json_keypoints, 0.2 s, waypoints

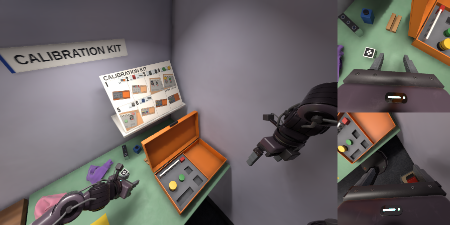R 303 -412 323, 0 0 -100, 0 -100 0, 110. L 400 142 99, 50 -33 -80, -55 -84 0, 56. Base. Head -9 39. Camera 138 -14 740, 77 -12 -63, -15 -99 0
{"right": {"points": [303.5, -412.7, 443.3, 303.1, -347.4, 323.4, 303.1, -477.4, 323.2]}, "left": {"points": [339.3, 181.4, 194.4, 379.0, 110.2, 98.6, 420.4, 173.4, 98.6]}, "base": [0.0, 0.0, 0.000], "head": [-0.150, 0.680]}

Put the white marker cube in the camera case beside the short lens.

{"right": {"points": [302.8, -412.4, 443.4, 302.6, -347.2, 323.5, 302.6, -477.2, 323.3]}, "left": {"points": [361.7, 221.5, 189.6, 396.1, 148.3, 93.2, 441.3, 208.8, 93.0]}, "base": [-0.2, 0.0, 0.000]}
